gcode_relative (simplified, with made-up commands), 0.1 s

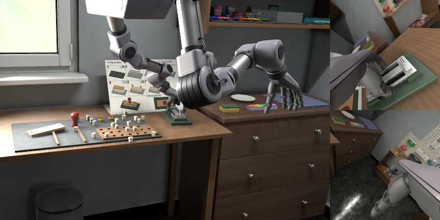R 384 -348 1072, 0 0 -100, 100 0 0, 96, tips 15 -12 123, 26 105 124, 5 106 125, -16 106 122, -40 102 103. L 547 349 841, 8 -2 -100, -91 41 -8, 52, tips 16 -11 125, 23 -78 125, 5 -79 125, -12 -43 56, -28 -40 51. Base. Camera -687 -1052 1413, 61 74 -29, 78 -62 6

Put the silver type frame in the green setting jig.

T2 G91 G1 X0.6 Y-1.1 Z-1.0 A0.7 B1.1 C0.0 S37.9
